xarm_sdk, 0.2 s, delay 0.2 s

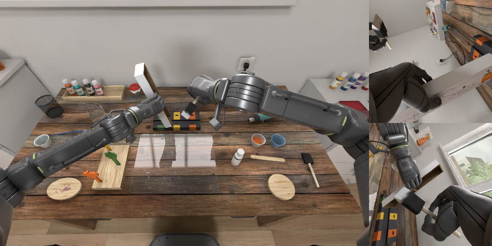R 512 -39 1077, 47 0 -88, 55 78 29, 0, tips 15 29 90, 16 45 91, 5 38 52, -8 36 47, -18 35 43. L 586 111 988, 92 1 -39, -10 97 -21, 16, tips 14 -21 104, 18 -57 105, 4 -42 103, -10 -45 102, -23 -48 92. Base. Head 0 52. Camera 130 0 1439, 62 0 -79, 0 -100 0
right.set_servo_cartesian([512.2, -38.9, 1076.7, 161.7, 21.4, 138.2])
right.set_gripper_position(4)
right.move_thumb(15.0, 28.5, 90.4)
right.move_index(15.7, 45.3, 91.3)
right.move_middle(5.4, 37.7, 52.4)
right.move_ring(-8.1, 35.9, 47.0)
right.move_little(-18.5, 35.2, 42.8)
left.set_servo_cartesian([586.0, 110.9, 987.7, -152.2, 63.8, -148.7])
left.set_gripper_position(173)
left.move_thumb(13.8, -20.6, 104.2)
left.move_index(18.1, -57.4, 105.5)
left.move_middle(3.7, -41.9, 103.4)
left.move_ring(-10.2, -44.8, 102.3)
left.move_little(-22.8, -48.2, 91.9)
base.move(0.0, 0.0, 0.0)
head.move(0.1, 51.6)

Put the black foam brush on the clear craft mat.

right.set_servo_cartesian([470.1, -47.2, 945.0, 171.1, 6.9, 119.2])
right.set_gripper_position(0)
right.move_thumb(15.5, 32.8, 88.9)
right.move_index(17.1, 40.5, 88.4)
right.move_ring(-8.2, 35.6, 46.9)
right.move_little(-18.2, 35.2, 42.8)
left.set_servo_cartesian([608.7, 84.4, 967.3, -142.1, 31.9, -125.9])
left.set_gripper_position(15)
left.move_thumb(13.9, -33.6, 100.8)
left.move_index(17.3, -46.9, 102.8)
left.move_middle(3.7, -42.3, 103.1)
left.move_ring(-10.2, -44.7, 102.3)
left.move_little(-22.6, -47.8, 91.8)
base.move(-0.2, 0.2, 0.0)
